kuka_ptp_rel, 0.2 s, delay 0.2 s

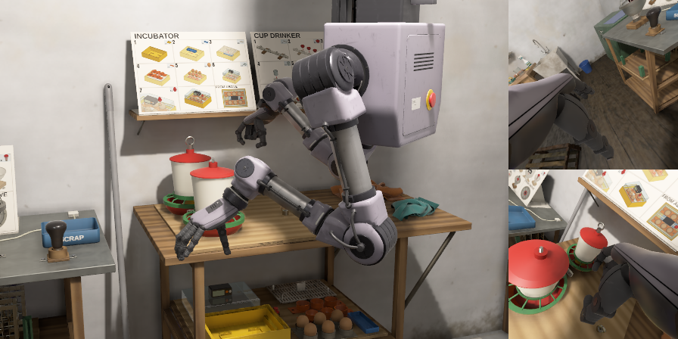R joints 28 12 105 10 -94 18, 589 -329 272, 5 13 -99, 97 -23 2, 30, tips 15 15 110, 24 77 111, 5 43 74, -11 40 66, -27 37 59. L joints -21 -7 139 147 83 -138, 350 226 125, 12 1 -99, -62 -78 -8, 96, tips 15 12 123, 26 -105 124, 5 -106 125, -16 -106 122, -40 -102 103. Torso joints 547. Base. Camera -566 1372 641, 54 -81 -21, -83 -56 0

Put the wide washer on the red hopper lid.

R: PTP_REL {A1 -5.11, A2 4.74, A3 -0.72, A4 2.49, A5 5.32, A6 2.44}
R: GRIP(21.3)
R: SET_thumb({thumb_x 0.0, thumb_y 3.3, thumb_z 0.0})
R: SET_index({index_x -0.2, index_y -0.1, index_z -0.1})
L: PTP_REL {A1 -0.08, A2 -0.09, A3 0.03, A4 -0.04, A5 -0.07, A6 -0.04}
